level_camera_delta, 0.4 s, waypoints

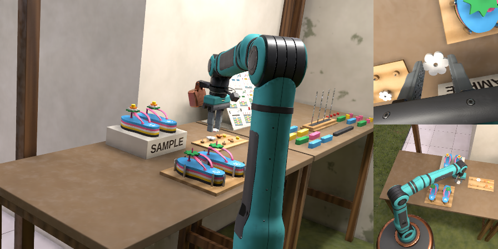R 143 403 1589, 0 100 0, -61 0 -79, 37. Camera 526, 3 25 97, 99 -11 0

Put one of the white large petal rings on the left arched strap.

R444488346499500500490
